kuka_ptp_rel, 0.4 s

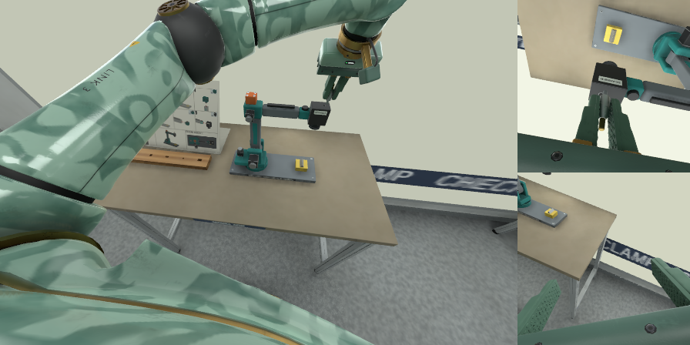R joints 143 18 98 127 31 133 122, 290 -472 352, 77 40 -50, 61 -69 38, 110. L joints 107 1 -86 59 117 -115 -72, 599 9 353, 33 9 -94, -23 97 1, 12. Torso joints 370. Base. Head 21 52. Camera 125 26 580, 57 22 -79, 36 -93 0

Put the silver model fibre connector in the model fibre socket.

R: PTP_REL {A1 -0.07, A2 0.08, A3 0.06, A4 -0.13, A5 0.04, A6 0.03, A7 0.05}
L: PTP_REL {A1 -0.28, A2 -0.46, A3 0.08, A4 -0.98, A5 -0.48, A6 0.26, A7 -0.65}
L: GRIP(9.0)
